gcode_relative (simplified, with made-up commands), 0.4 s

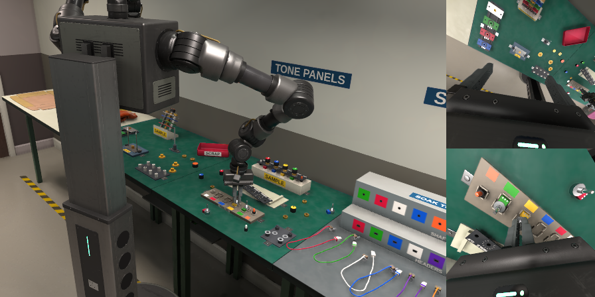R 261 -351 41, 0 0 -100, -57 82 0, 7. L 564 387 521, 0 0 -100, 0 -100 0, 110. Base. Camera -901 -885 778, 82 43 -38, 47 -88 3

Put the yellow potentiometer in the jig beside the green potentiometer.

T1 G91 G1 X0.0 Y0.1 Z-0.4 A0.0 B0.0 C0.0 S24.1
